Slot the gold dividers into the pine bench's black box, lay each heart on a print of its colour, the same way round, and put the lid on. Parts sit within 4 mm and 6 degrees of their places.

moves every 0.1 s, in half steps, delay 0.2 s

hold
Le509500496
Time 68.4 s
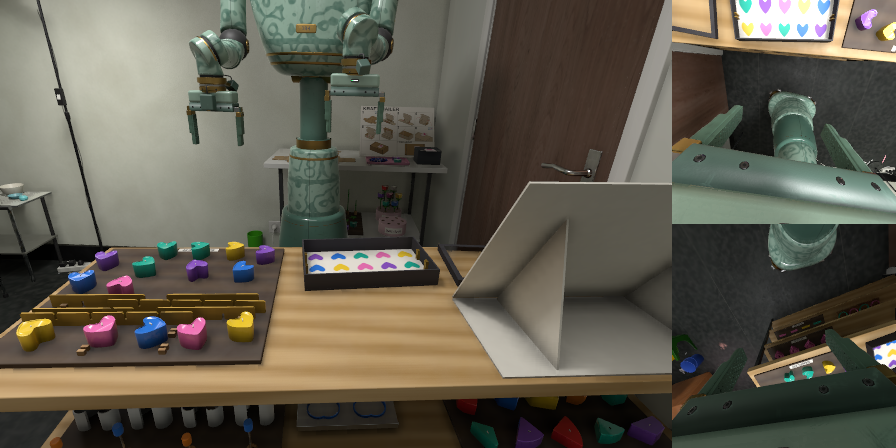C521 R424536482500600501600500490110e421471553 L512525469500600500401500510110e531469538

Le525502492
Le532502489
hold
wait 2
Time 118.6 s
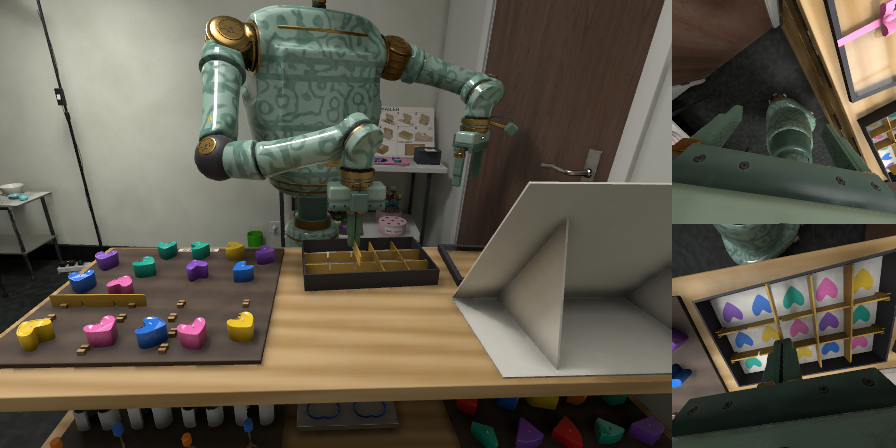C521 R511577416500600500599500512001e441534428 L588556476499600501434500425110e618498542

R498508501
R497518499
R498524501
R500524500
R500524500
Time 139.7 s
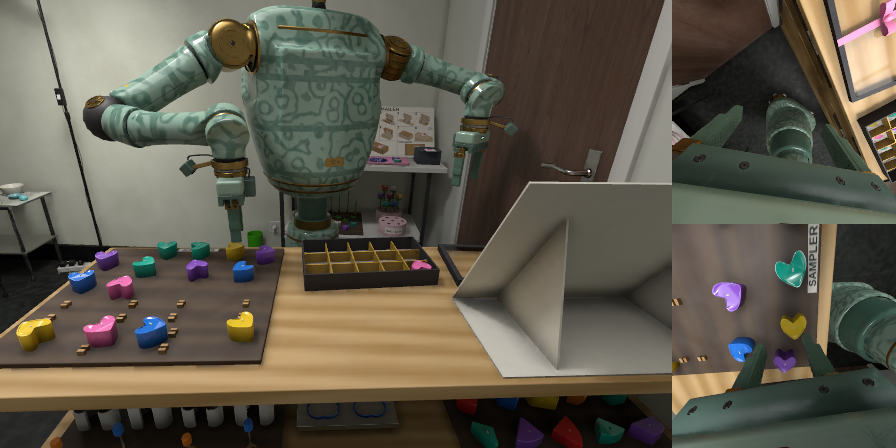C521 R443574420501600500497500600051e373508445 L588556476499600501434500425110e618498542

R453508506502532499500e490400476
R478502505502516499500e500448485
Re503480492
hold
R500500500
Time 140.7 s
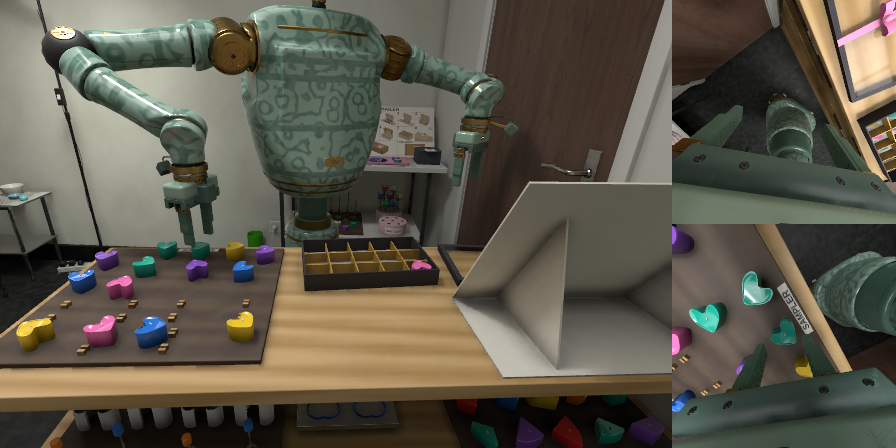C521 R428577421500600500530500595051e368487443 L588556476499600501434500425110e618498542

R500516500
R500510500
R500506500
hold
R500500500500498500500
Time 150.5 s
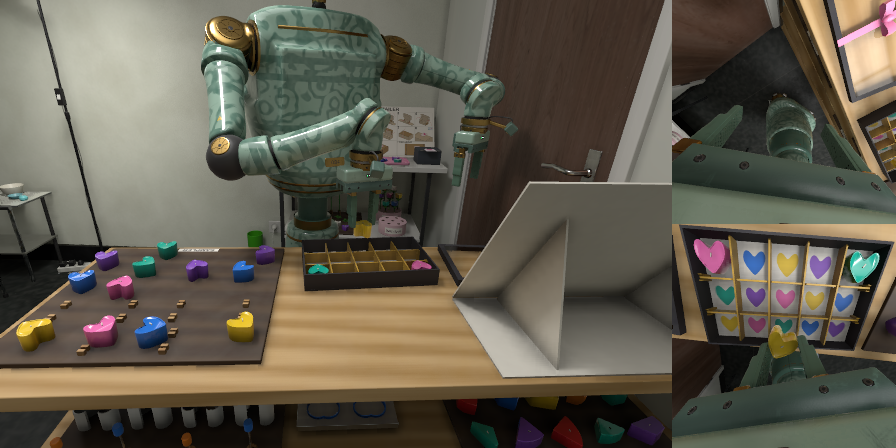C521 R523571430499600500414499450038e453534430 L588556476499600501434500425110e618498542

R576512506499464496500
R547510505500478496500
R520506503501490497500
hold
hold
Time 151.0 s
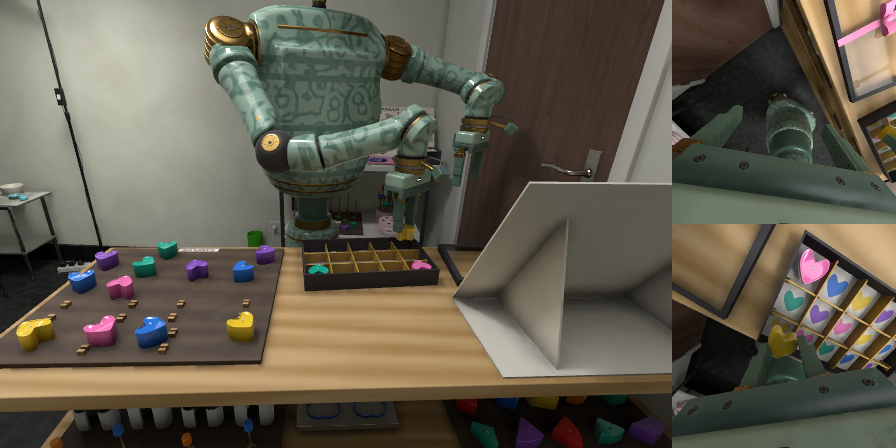C521 R540573431499600500432499427038e470532437 L588556476499600501434500425110e618498542

hold
R500500500
R500506500
R501516502
R501526502
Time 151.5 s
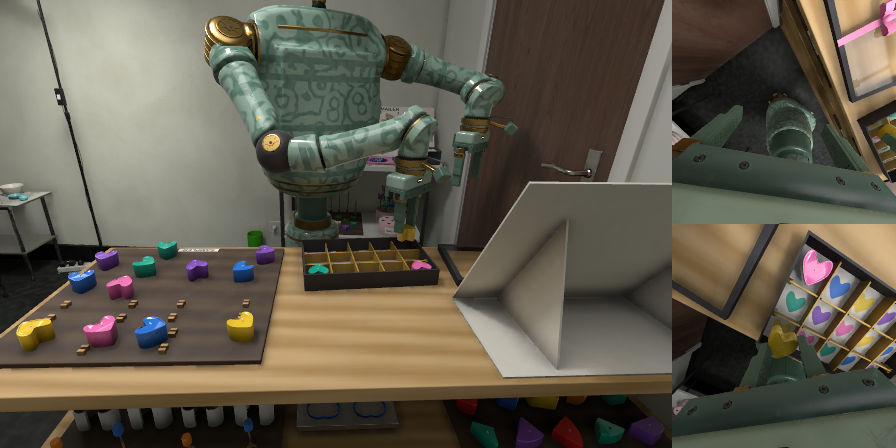C521 R540574431500600500432500427038e470532437 L588556476499600501434500425110e618498542

R500534500
R498532501
R498526501
R500518500
R500510500
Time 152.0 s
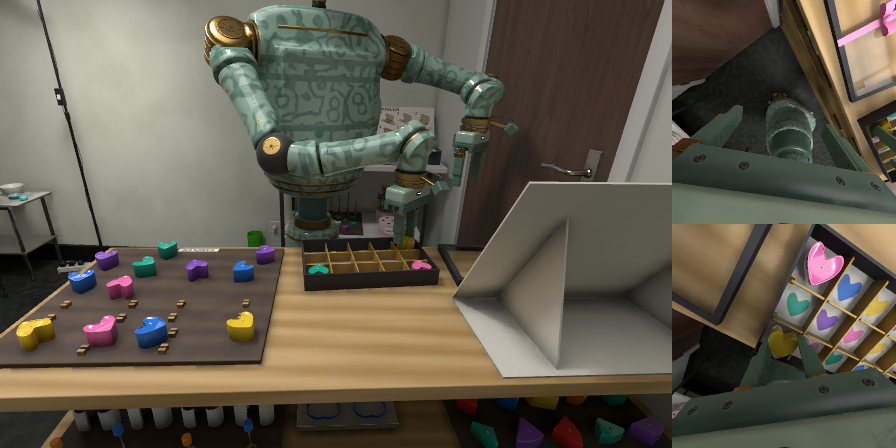C521 R540582431499600500432500427038e469534439 L588556476499600501434500425110e618498542

R501504502499502498503
hold
R498498501500500500500
hold
hold
hold
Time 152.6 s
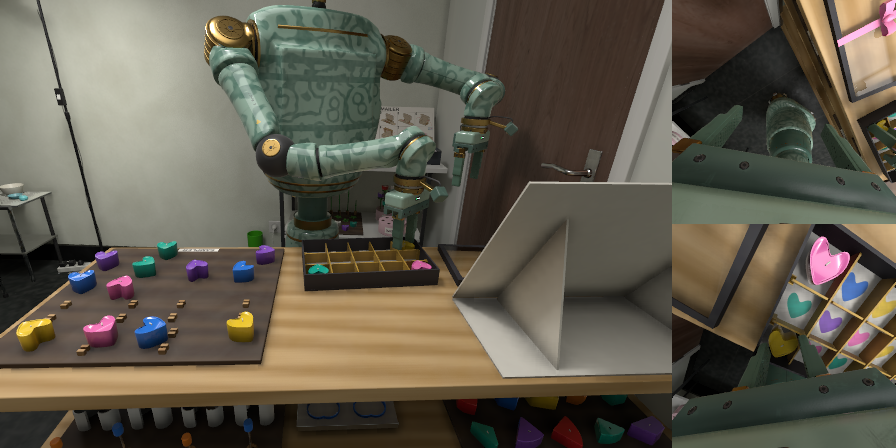C521 R540583431500600500431500427041e469534440 L588556476499600501434500425110e618498542

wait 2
R500484500
R496468500
R478456494500506500500
R456452488500512500500
R427466480500518500500e438512475
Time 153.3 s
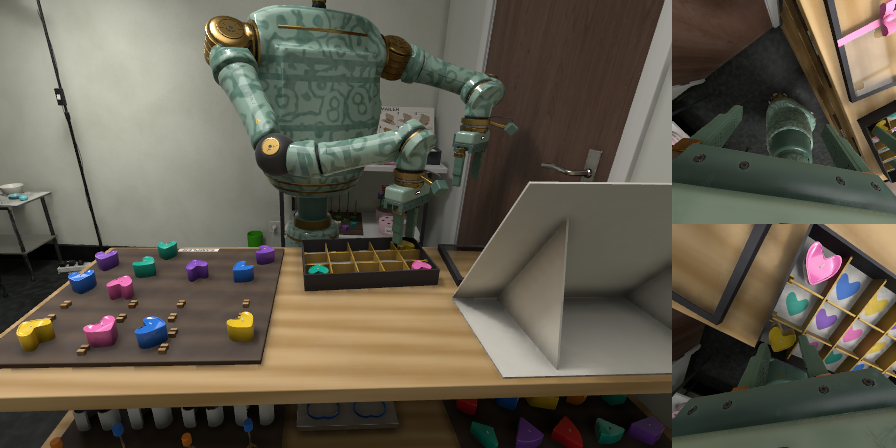C521 R539577431500600500430500429041e468534438 L588556476499600501434500425110e618498542

R403486473501524502510e412516475
R387498470501528502500e394514474
R380502469501530502500e387506477
R380502469501530502500e385500482
R383502467501530502500e386494490
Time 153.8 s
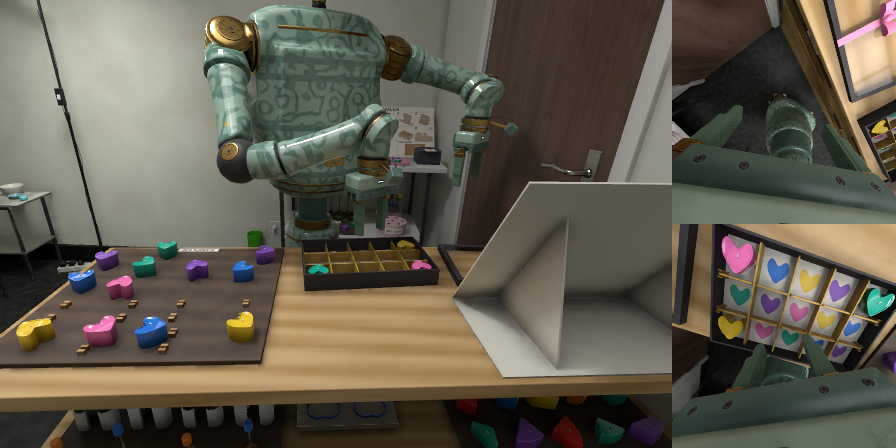C521 R517573425501600499418500443051e450536432 L588556476499600501434500425110e618498542

R381502466503530501500e384490497
R379500467503530501500e386484505
R380500469501530502500e389480515
R379502467501532502500e390474521
R381502468501530502500e396468525
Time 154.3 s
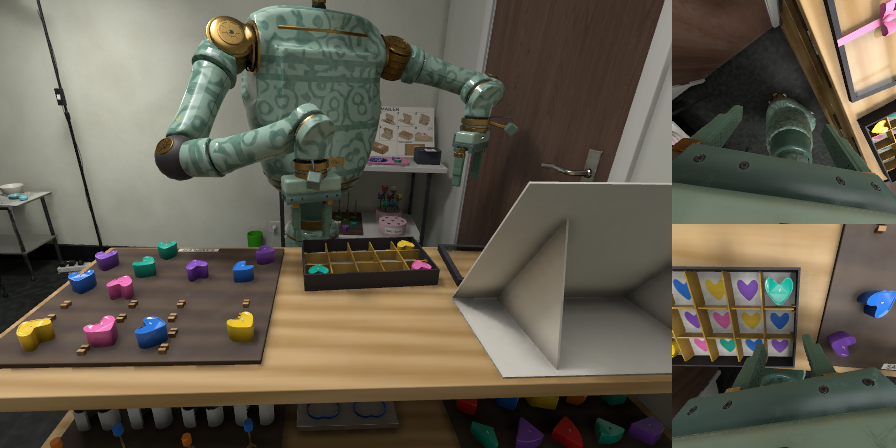C521 R486573416501600500405501468051e420535431 L588556476499600501434500425110e618498542

R383502467501530502500e402462529
R383502467501530502500e406456534
R384506469500530500500e414454537
R388512470500528500500e424454537
R403514473501524502500e442458532
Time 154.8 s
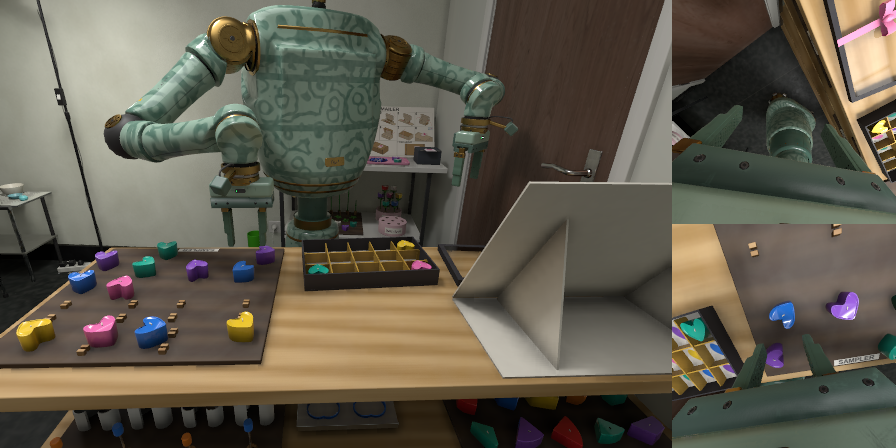C521 R451574406501600500400501499051e387523440 L588556476499600501434500425110e618498542

R429512479499518503500
R454508486498512501500
R479504496
hold
R500500500
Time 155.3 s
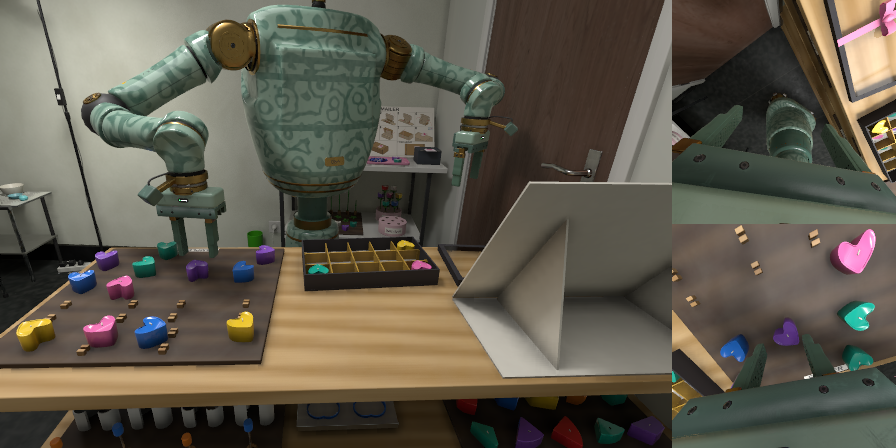C521 R434576401501600500401501513051e378516446 L588556476499600501434500425110e618498542

hold
R500502500
R501510502
R501518502500498500500
R501522502
R500520500
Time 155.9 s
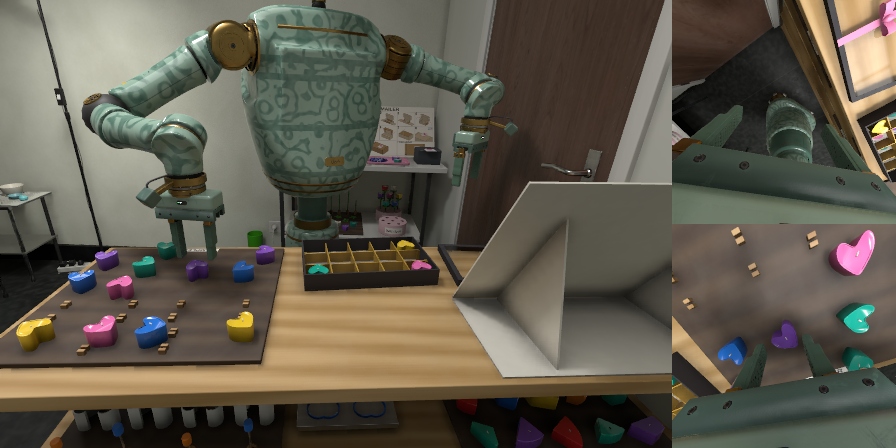C521 R434578401500600500401500513051e378516446 L588556476499600501434500425110e618498542

R498516501
R498510501
hold
hold
R500500500500500500485
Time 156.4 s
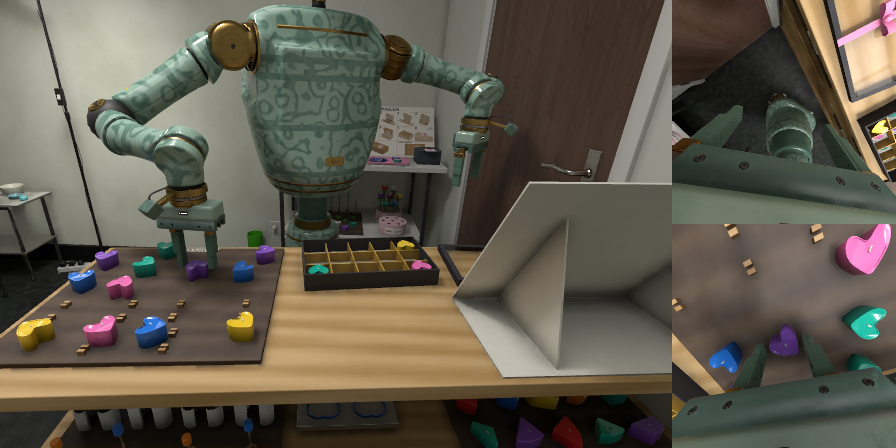C521 R434582401500600500401500512051e379519447 L588556476499600501434500425110e618498542

hold
hold
hold
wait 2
R501484502
R503466501
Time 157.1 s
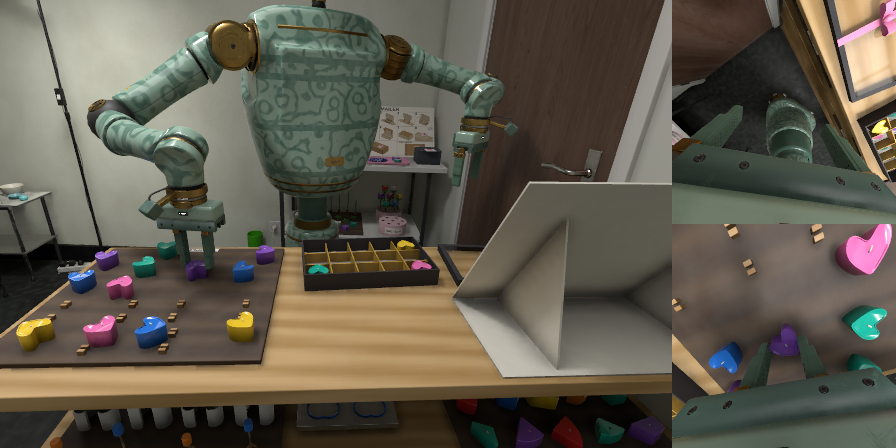C521 R434582401500600500401500512038e379519447 L588556476499600501434500425110e618498542

R508448503500502500500e491476484
R518442508500504500500e496476480
R542456518501510502500e514496475
R566478529501516502500e534520473
R589494539502520499500e551540471
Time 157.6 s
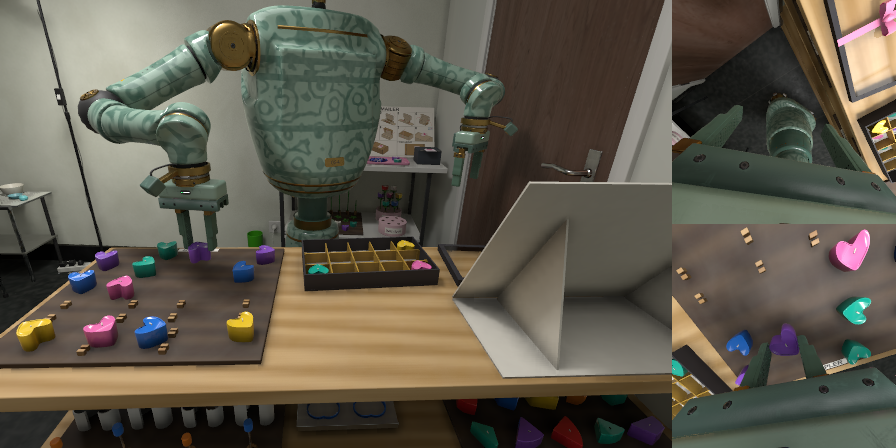C521 R439571403500600500401500516038e379515443 L588556476499600501434500425110e618498542

R600498544502522499500e565548467
R605498546500524500500e576548465
R607498545500526500500e583542466
R607502545499526498500e589538468
R605506546501524497500e593536473
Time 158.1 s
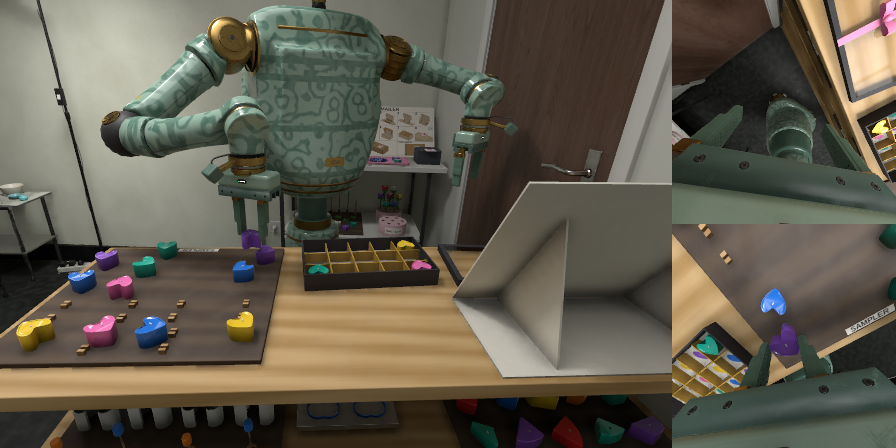C521 R462570413499600500406499534038e392524436 L588556476499600501434500425110e618498542

R597510543502522499500e589532481
R587512538500522500500e584526490
R564510530500516500500
R538506519499510498500
R516504508
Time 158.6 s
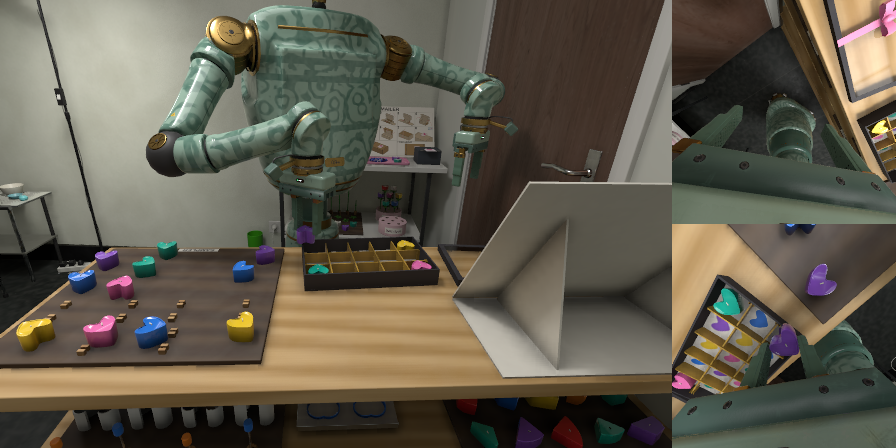C521 R489573425499600500415499553038e419534430 L588556476499600501434500425110e618498542

hold
R500498500502500499500
R500498500
hold
R500502500
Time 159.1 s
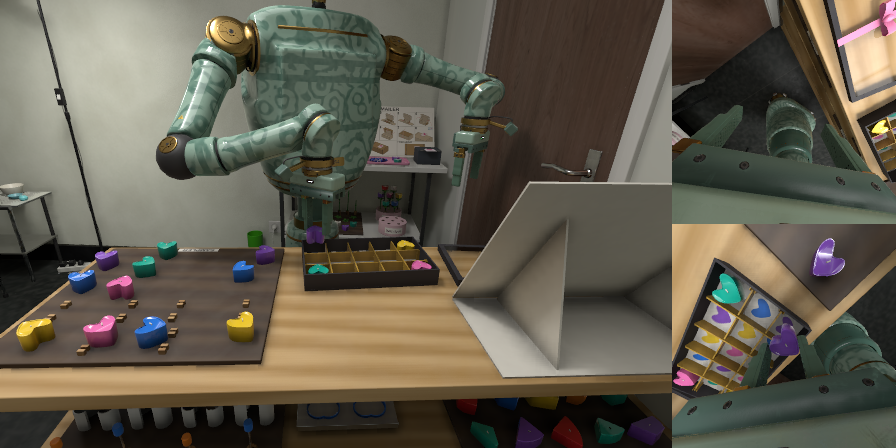C521 R491573426500600500417500555038e421534430 L588556476499600501434500425110e618498542

R500510500
R500522500500498500500
R500530500
R498534501
R498528501
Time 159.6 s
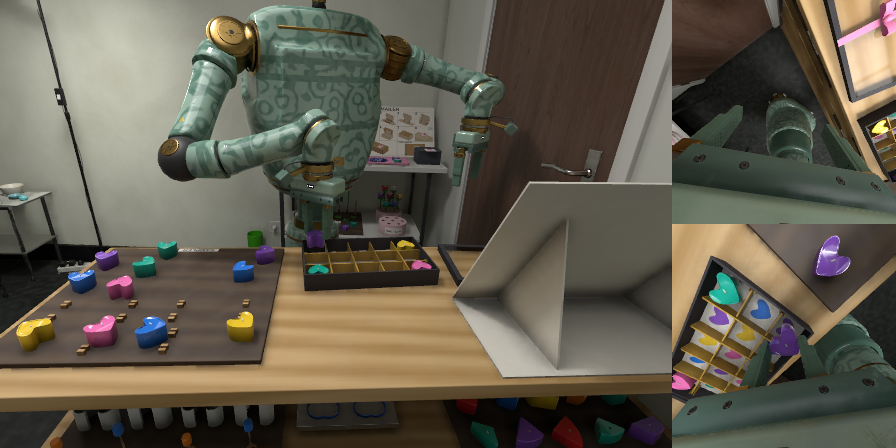C521 R491577426500600501416500554038e421536431 L588556476499600501434500425110e618498542

R500522500e499514520
R500514500
R500506500500500500503
hold
hold
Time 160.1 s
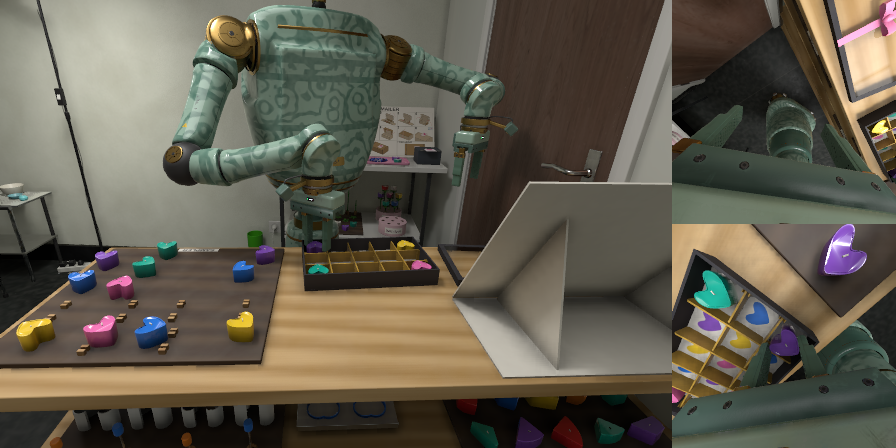C521 R491583426500600501416499554041e421539436 L588556476499600501434500425110e618498542

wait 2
R498484501
R495468498
R482458488500496500500
R465456473500490500500
R442472457500486500500e449476491
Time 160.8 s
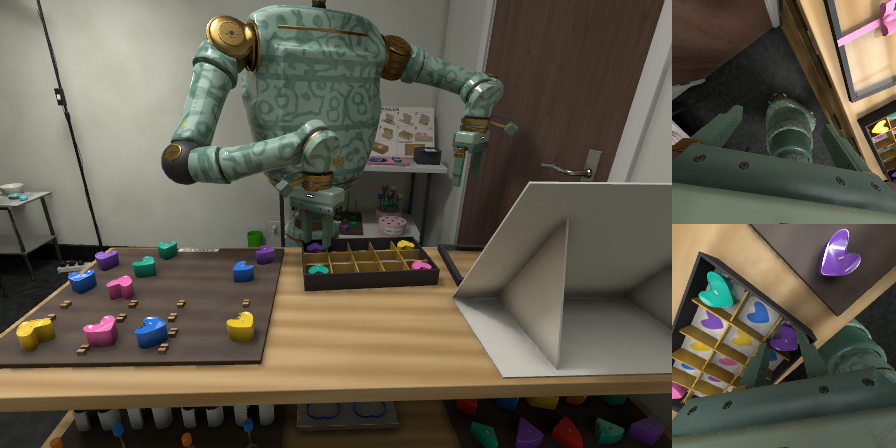C521 R491580425500600501416500554041e421538434 L588556476499600501434500425110e618498542

R423490443500480500510e434480507
R412502436500478500500e429480516
R408504432498476501500e430478518
R414510436498478501500e440480518
R422512441500480500500e453482517
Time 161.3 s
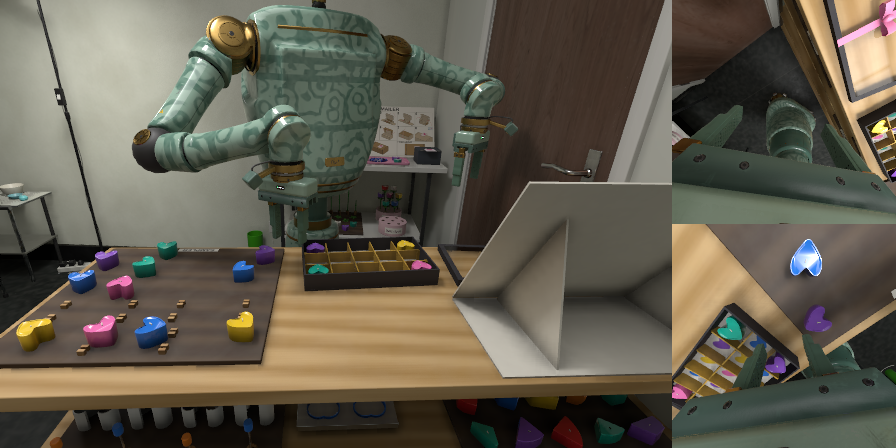C521 R475574413500600501409500541051e406531433 L588556476499600501434500425110e618498542

R444510458500486500500
R464506474498492501500
R483504490498496501500
hold
R500500500
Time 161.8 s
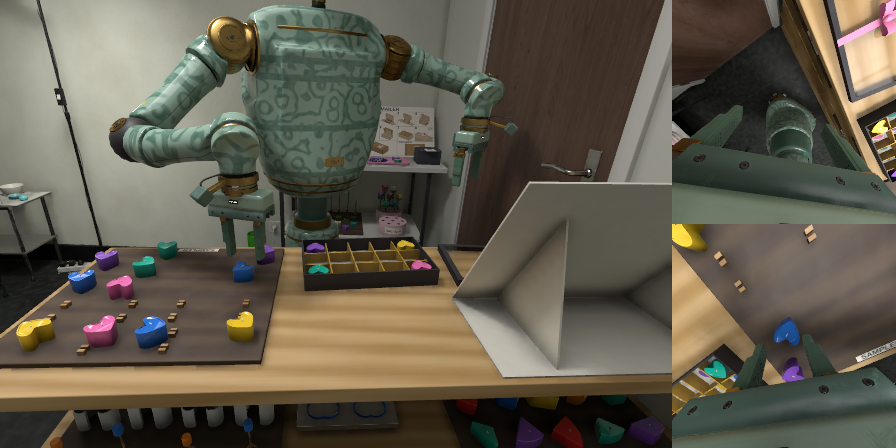C521 R457576400500600500404500527051e395527437 L588556476499600501434500425110e618498542

hold
R500500500
R500508500
R500518500
R499522503
R499520503
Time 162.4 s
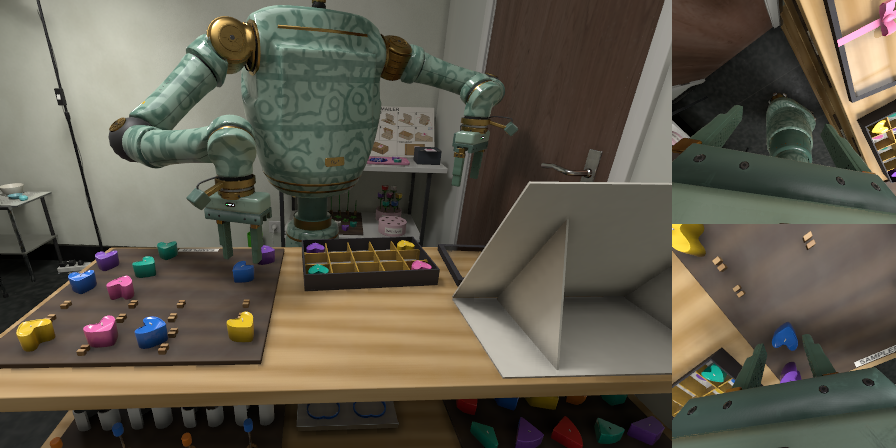C521 R457579399500600500404500527051e395528437 L588556476499600501434500425110e618498542

R500514500
R500510500
hold
R500502500
hold
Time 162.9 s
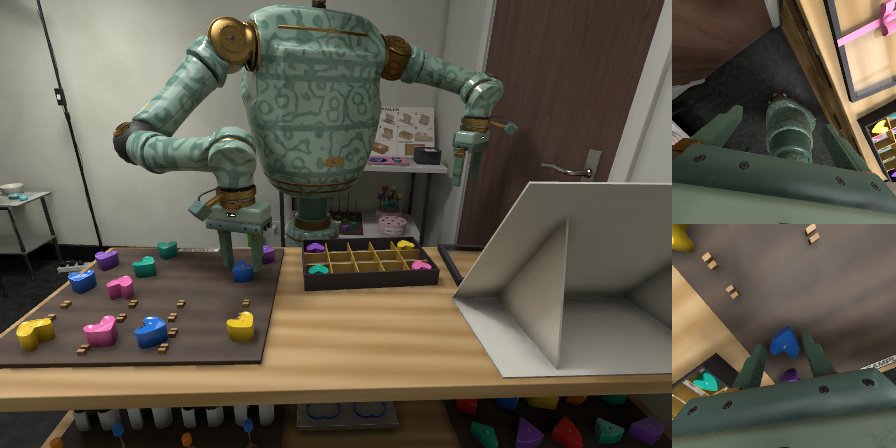C521 R456582399500600500404500526051e396529438 L588556476499600501434500425110e618498542

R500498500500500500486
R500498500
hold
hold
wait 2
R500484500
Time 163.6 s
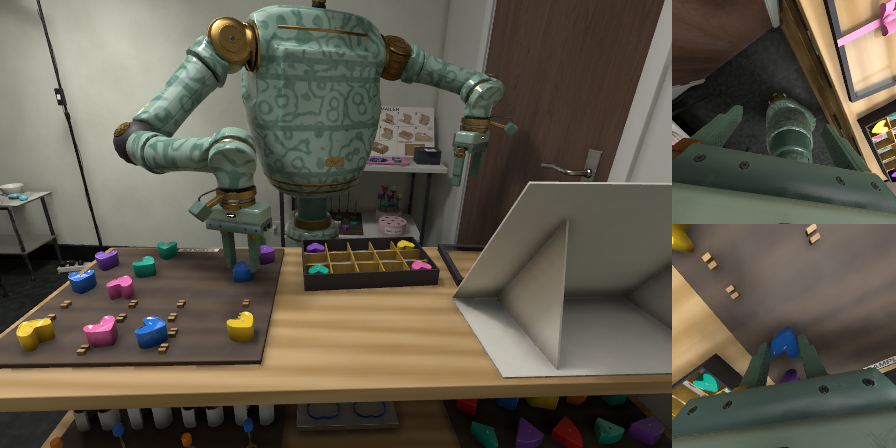C521 R457582399500600500404500526038e396529438 L588556476499600501434500425110e618498542

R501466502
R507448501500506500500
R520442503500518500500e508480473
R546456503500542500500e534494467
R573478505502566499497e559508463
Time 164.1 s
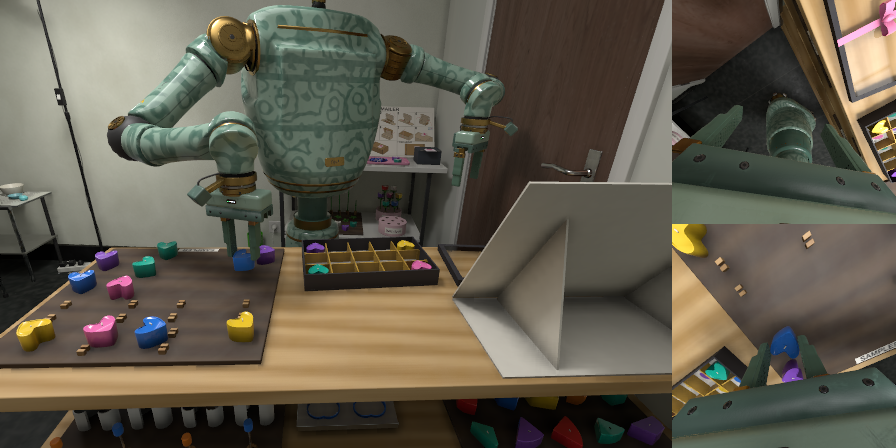C521 R458573400500600500405500532039e396525434 L588556476499600501434500425110e618498542

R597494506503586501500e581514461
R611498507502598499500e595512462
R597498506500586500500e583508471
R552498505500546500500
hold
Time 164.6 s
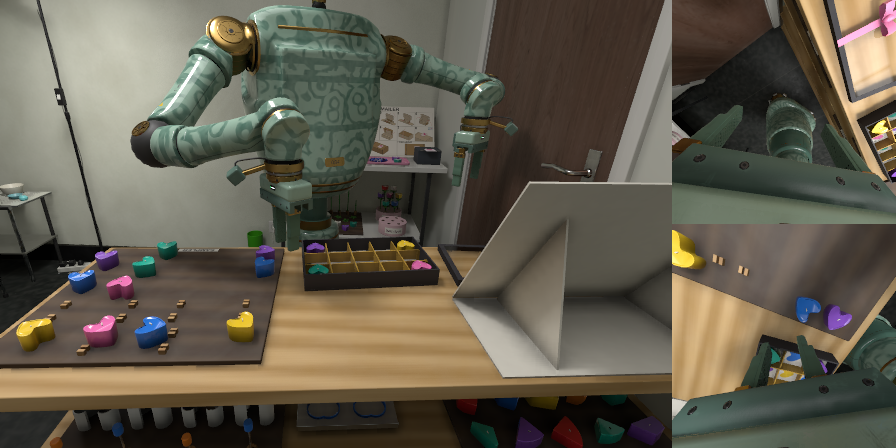C521 R483570401500600501451499587036e416528425 L588556476499600501434500425110e618498542

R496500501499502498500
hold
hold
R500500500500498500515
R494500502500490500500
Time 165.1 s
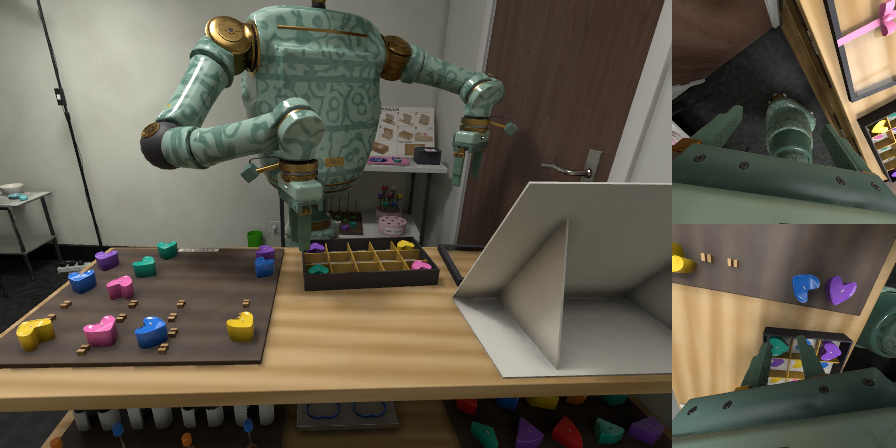C521 R484570401500600500457500590036e417528425 L588556476499600501434500425110e618498542

R484498504500476500500
R472498505500454500500
R460500508500432500500
R453506511500418500500e458506524
R448512510500414500500e458512530
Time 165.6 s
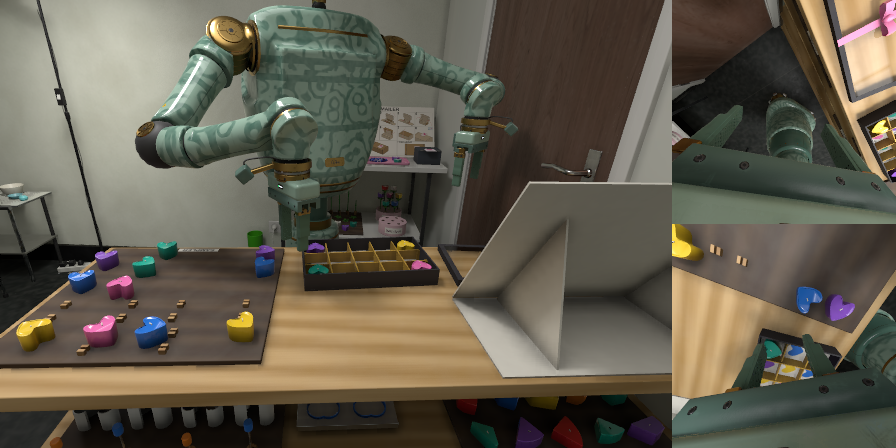C521 R479570402500600500430500571051e412528426 L588556476499600501434500425110e618498542

R450522509498416501500e460512534
R456528509498424501500e464512534
R468524506500442500500
R478516505500464500500
R490508502500484500500
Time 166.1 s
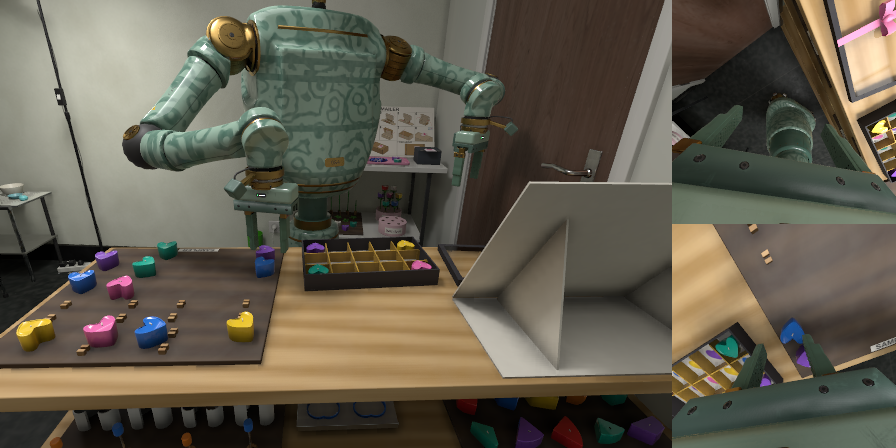C521 R467575405500600500400500510051e402530434 L588556476499600501434500425110e618498542

hold
hold
R501500502500500500500
hold
R500508500
R500518500
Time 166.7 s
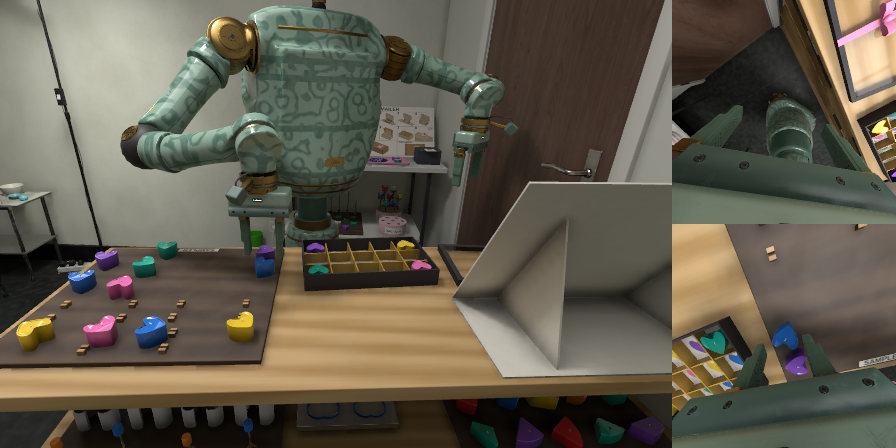C521 R466577405500600500400500502051e401531435 L588556476499600501434500425110e618498542

R500520500500498500500
R498518501
R498516501
R500512500
hold
